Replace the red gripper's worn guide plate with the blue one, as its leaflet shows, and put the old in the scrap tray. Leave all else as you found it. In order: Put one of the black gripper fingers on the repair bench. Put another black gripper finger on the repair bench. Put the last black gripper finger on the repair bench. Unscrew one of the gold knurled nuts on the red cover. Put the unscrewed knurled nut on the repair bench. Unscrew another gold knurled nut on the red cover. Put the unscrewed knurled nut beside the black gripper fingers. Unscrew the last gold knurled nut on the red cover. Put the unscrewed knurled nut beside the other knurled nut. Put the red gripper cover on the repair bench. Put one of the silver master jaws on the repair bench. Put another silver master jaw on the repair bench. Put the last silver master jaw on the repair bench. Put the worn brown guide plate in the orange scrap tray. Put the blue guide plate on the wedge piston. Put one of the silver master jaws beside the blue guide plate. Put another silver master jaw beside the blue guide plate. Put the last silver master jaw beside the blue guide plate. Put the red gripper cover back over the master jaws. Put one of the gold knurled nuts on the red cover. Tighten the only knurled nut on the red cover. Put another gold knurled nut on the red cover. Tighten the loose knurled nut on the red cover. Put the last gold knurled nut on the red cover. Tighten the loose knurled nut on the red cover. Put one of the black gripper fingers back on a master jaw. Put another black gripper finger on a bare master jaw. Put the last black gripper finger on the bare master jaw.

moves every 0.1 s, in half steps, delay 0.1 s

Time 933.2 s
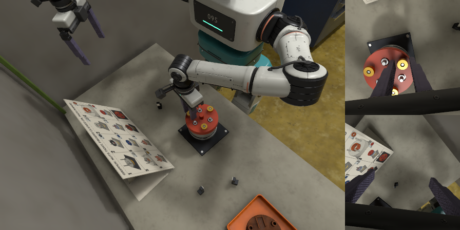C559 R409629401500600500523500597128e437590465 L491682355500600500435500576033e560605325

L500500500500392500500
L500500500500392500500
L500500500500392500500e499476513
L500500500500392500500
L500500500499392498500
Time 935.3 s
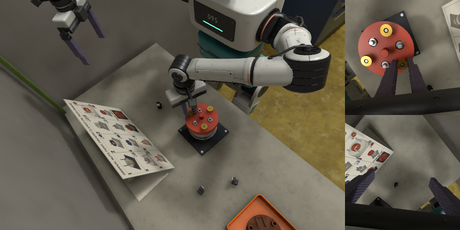C559 R409629401500600500523500597128e437590465 L491682355500600500405500469023e560599328

L500500500500608500500
L500500500500608500500e500514494
L500500500500608500500
L500500500500608500500
L500500500500608500500
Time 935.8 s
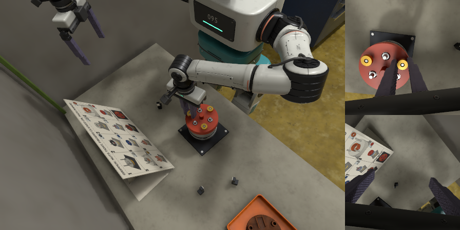C559 R408629401500600500523500597128e437591465 L491682355500600500425500567023e560604326

L500500500500608500500
L500500500500608500500e501510496
L500500500500608500500
L500500500500608500500
L500500500500608500500
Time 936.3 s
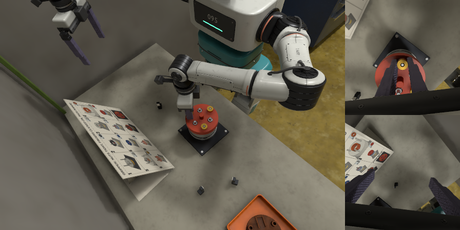C559 R409629401500600500523500597128e437590465 L491682355500600500520500598023e560609324

L500500500500608500500
L500500500500608500500e498508499
L500500500500608500500
L500500500500608500500
L500500500500608500500
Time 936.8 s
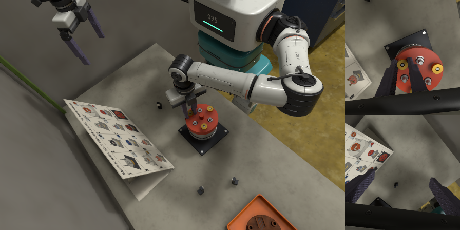C559 R409629401500600500523500597128e437590465 L491682355500600500594500533023e560613323

L500500500500608500500e499508498
L500500500500608500500
L500500500500608500500
L500500500500608500500
L500500500500610500500
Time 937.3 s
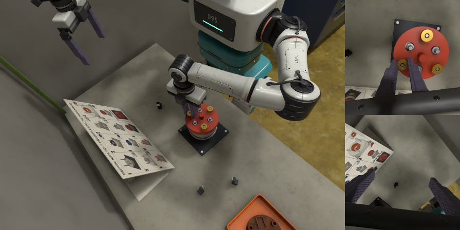C559 R409629401500600500523500597128e437590465 L491682355500600500576500435023e559617322

L500500500500610500500e499508498
L500500500500610500500
L500500500500602500500
L500500500500564500500
L500500500500524500500
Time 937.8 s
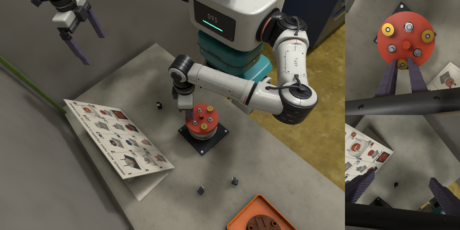C559 R409629402500600500523500597128e437590465 L491682355500600500486500401024e559620321

hold
hold
L502500499500502500514
L502500499500502500510
hold
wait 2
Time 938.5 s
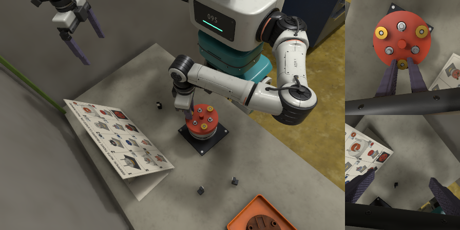C559 R408629401500600500523500597128e437590465 L491682355500600500476500403032e559621321

hold
L498498501
L498486501
L500472500500496500500
L504466501500472500500e503472505
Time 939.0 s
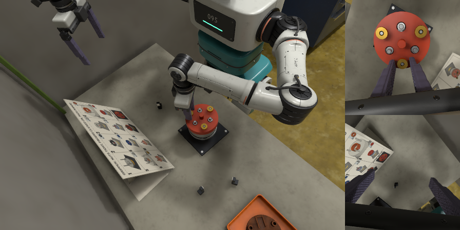C559 R409629401500600500523500597128e437590465 L491680355500600500476500403033e559620321

L511466501500446500500e509472504
L519474503500430500500e517478502
L528482505500420500500
L535488505500418500500
L535492505500418500500
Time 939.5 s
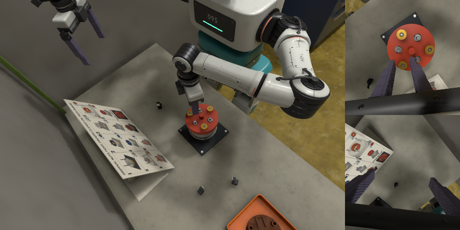C559 R408629401500600500523500597128e437591465 L496673355499600500534500406033e563614322

L535498505499416498500
L535502505501416498500e531488498
L535506505502416499500e533488499
L535508505500418500500
L532514504500418500500
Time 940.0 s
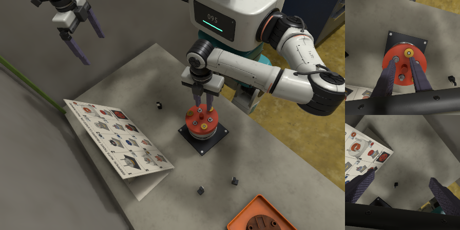C559 R409629401500600500523500597128e437590465 L506673357500600500591500460033e571611321

L526520503500420500500
L515528502502438499500
L506532500502460499500
L502530501500482500500e500502500
L501522502500496500467
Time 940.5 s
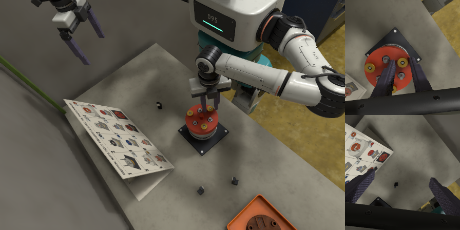C559 R409629401500600500523500597128e437590465 L511679358500600500599500514033e576613321

L500510500
hold
hold
hold
hold
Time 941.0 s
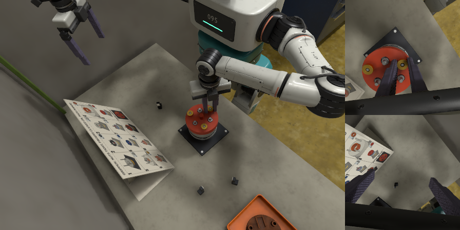C559 R408629401500600500523500597128e437590465 L511682358500600500599500516023e577613321

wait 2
L500500500500546500500
L500500500500592500500
L500500500500608500500
L500500500498610501500e496508499
L500500500498610501500
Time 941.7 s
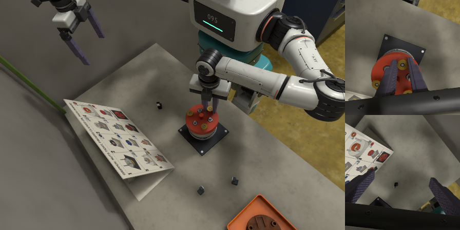C559 R409629401500600500523500597128e437590465 L511682358500600500588501453024e576616320

L500500500500610500500
L500500500500610500500e498508499
L500500500500610500500
L500500500500612500500
L500500500500604500500e498508499
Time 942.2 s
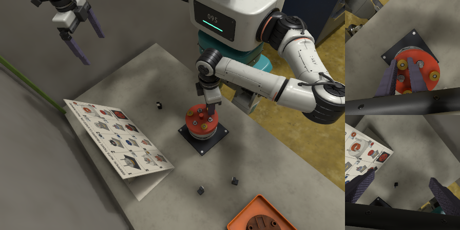C559 R409629401500600500523500597128e437590465 L511682358500600500504500400024e576618319

L500500500500564500500
hold
L500500500498506501500
hold
L500500500500502500515
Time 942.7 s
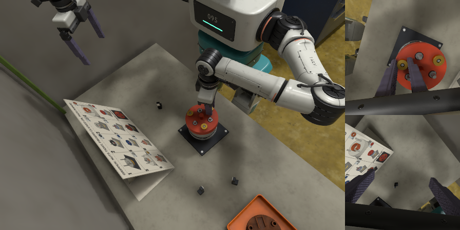C559 R409629401500600500523500597128e437590465 L511682358500600500466500406024e575619319

L500500500500502500510
hold
hold
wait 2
L500498500
L500484500
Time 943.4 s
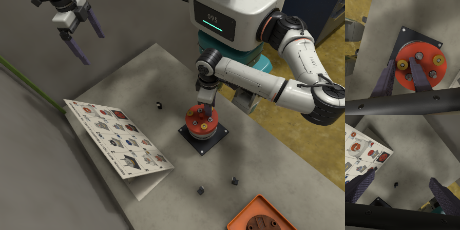C559 R409629401500600500523500597128e437590465 L511682358500600500466500406033e575619319

L499468498500494500500
L504458484500468500500
L508460469500440500493
L514478451500424500500e538492502
L516498438500418500500e546498502
